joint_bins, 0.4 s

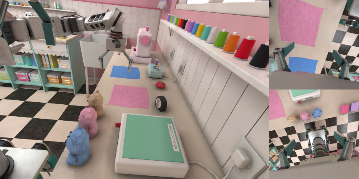R joints 140 11 -96 91 -84 113 -138, 419 -6 1176, 0 0 -100, 0 -100 0, 144. L joints 95 60 -77 97 138 -129 -6, 558 412 968, 0 0 -100, -100 1 0, 144. Torso joints 236. Camera 656 -328 1296, 3 85 -52, 100 3 9

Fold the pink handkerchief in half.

128 128 128 128 128 128 128 255 120 129 130 130 120 134 124 184 128
